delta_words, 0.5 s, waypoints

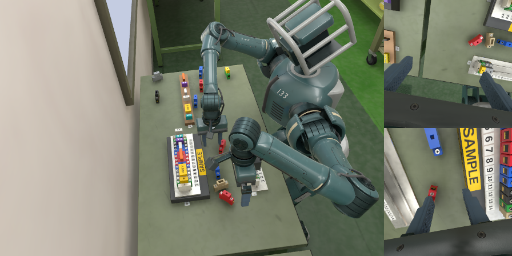R 15 938 796, 0 100 0, -99 0 -11, 47. L 84 749 481, 0 100 1, -8 -1 100, 110. Base. Camera 1028, -5 73 68, 100 7 0

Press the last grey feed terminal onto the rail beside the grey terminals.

R left 93 away 184 ccw 6 L right 0 B500500500
